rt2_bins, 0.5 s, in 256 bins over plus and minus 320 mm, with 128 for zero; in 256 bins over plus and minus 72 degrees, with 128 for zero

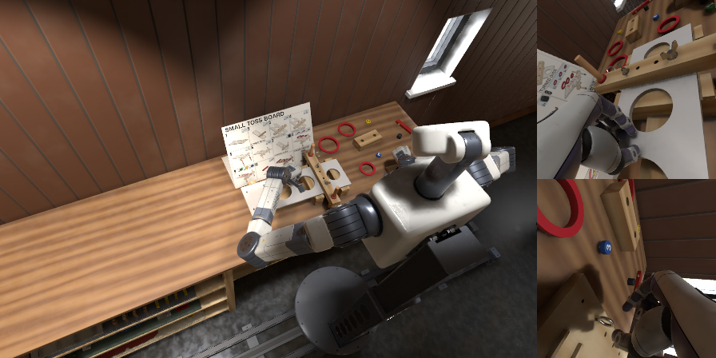R 395 -436 72, -4 -67 -74, 100 -6 0, 15, tips 14 25 124, 15 68 125, 7 44 74, -10 40 66, -21 39 59. L 480 111 80, 5 -10 -99, -49 86 -11, 13, tips 16 -33 124, 21 -61 126, 4 -61 125, -13 -62 122, -27 -64 109. Base. Camera -200 616 1362, 48 -27 -84, -40 -91 6

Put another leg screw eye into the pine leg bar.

0 127 125 119 128 128 131 214 128 128 128 128 128 128 128 128 128 128 128 128 128 128 128 128 128 128 128 128 128 182 128 128 128 128 128 128 128 128 128 128 128 128 128 128 128 128 128 128
